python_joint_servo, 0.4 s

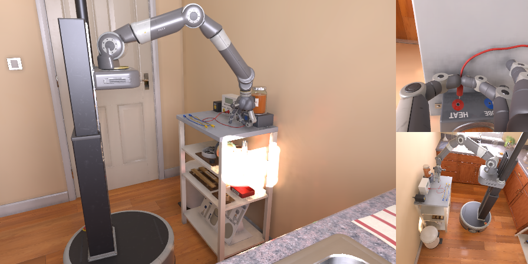R joints 15 65 8 77 -5 39 -129, 724 -74 879, 12 15 -98, -22 97 12, 0, tips 0 -13 158, 30 94 176, 0 7 161, -30 95 176. Torso joints 918. Base. Camera -11 -1358 1292, 32 90 -30, 94 -34 -1
arm.servo_j([0.270, 1.134, 0.139, 1.340, -0.092, 0.687, -2.245])
arm.gripper.move(0.000)
arm.move_thumb(0.000, -0.013, 0.158)
arm.move_index(0.030, 0.094, 0.176)
arm.move_middle(0.000, 0.007, 0.161)
arm.move_ring(-0.030, 0.095, 0.176)
torso.move(0.918)
base.move(0.000, 0.000, 0.000)

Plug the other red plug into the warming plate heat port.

arm.servo_j([0.267, 1.142, 0.137, 1.323, -0.094, 0.695, -2.243])
arm.move_thumb(0.000, -0.008, 0.156)
arm.move_index(0.030, 0.093, 0.177)
arm.move_middle(0.000, 0.000, 0.156)
arm.move_ring(-0.030, 0.094, 0.177)
